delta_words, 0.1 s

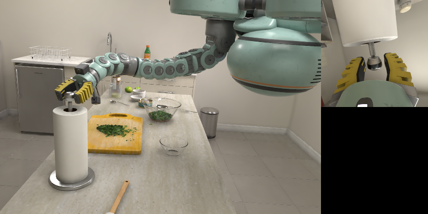R -257 223 774, -30 34 -89, 95 -1 -32, 43. Camera 504, 2 29 96, 100 -7 0

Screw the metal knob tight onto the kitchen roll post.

R down 1 close 40
